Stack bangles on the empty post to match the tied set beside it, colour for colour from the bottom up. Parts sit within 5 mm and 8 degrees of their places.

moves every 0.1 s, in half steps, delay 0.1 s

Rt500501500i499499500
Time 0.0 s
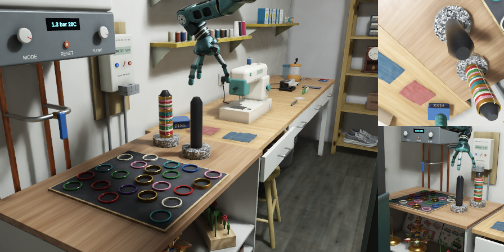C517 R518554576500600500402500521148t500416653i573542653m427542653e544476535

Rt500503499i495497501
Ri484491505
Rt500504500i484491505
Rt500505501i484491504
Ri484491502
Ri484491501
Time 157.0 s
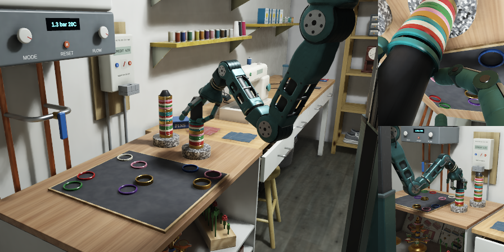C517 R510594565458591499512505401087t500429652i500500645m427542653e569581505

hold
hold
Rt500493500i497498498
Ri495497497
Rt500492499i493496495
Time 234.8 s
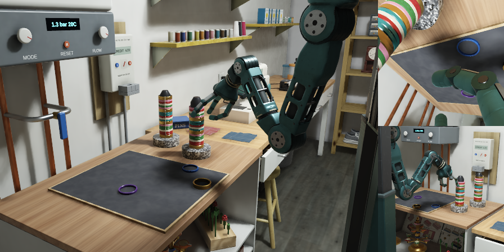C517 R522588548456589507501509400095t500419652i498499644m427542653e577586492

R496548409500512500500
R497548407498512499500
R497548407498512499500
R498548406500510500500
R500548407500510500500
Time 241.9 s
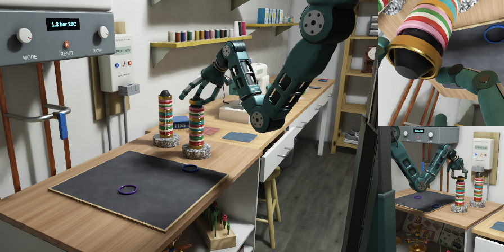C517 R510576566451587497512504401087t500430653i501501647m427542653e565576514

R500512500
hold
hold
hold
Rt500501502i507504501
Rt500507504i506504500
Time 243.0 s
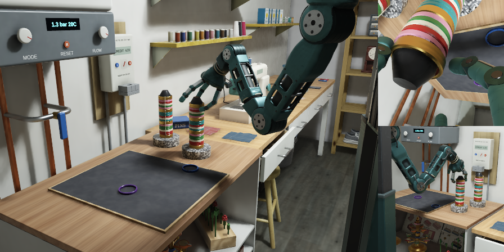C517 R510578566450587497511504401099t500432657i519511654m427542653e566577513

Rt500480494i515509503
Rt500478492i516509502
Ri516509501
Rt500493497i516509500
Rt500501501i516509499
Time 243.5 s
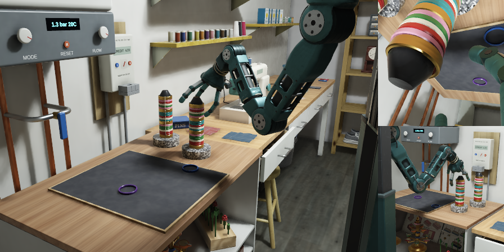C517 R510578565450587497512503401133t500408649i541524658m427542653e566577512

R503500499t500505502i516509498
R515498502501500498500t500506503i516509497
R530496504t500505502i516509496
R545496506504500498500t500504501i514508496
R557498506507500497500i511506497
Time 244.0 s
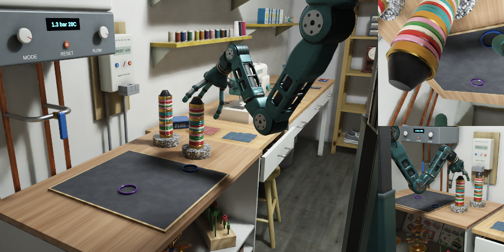C517 R514578566451587497512503401147t500414652i564537655m427542653e567577513

R572506504509500493500
R584514504510500492500i503502499
R587516503506498494500
R581512505
R565508504501498498500
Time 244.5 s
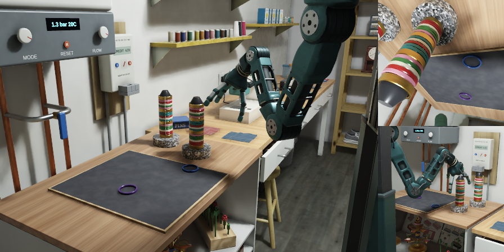C517 R535580567455589503513510401148t500416652i573542653m427542653e577581509

R544506505501496498500
R521504503
R506502501500500500500
hold
hold
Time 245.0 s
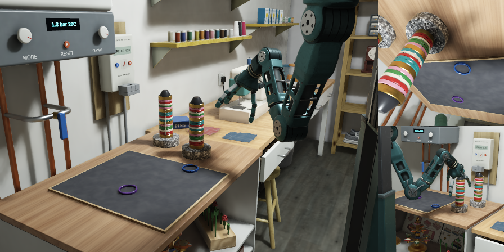C517 R543581568455589503514510402148t500416652i573542653m427542653e582582508

hold
R500498500
hold
hold
hold
hold
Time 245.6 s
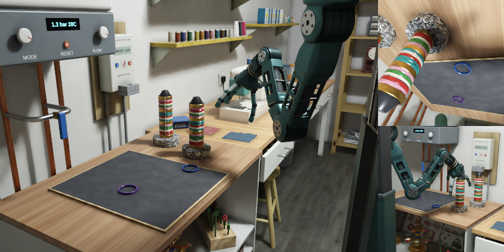C517 R543581568455589503514510402148t500416652i573542653m427542653e582582508

hold
hold
hold
hold
hold
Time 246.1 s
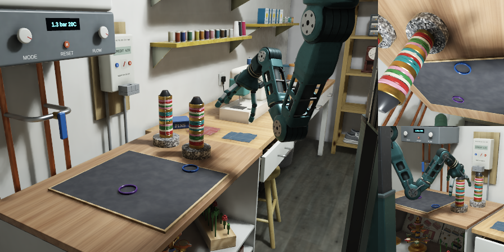C517 R543581568455589503514510402148t500416652i573542653m427542653e582582508

done
